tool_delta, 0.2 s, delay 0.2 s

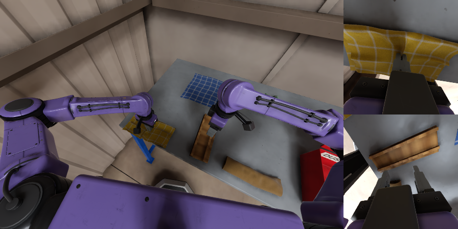R 181 468 246, 0 100 0, 58 0 81, 60. L -119 586 309, 0 100 0, 90 0 -44, 2. Base. Head 9 56. Camera 601, 0 83 56, 100 0 0

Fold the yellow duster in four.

R500500500 L501500488500500500501 E500499
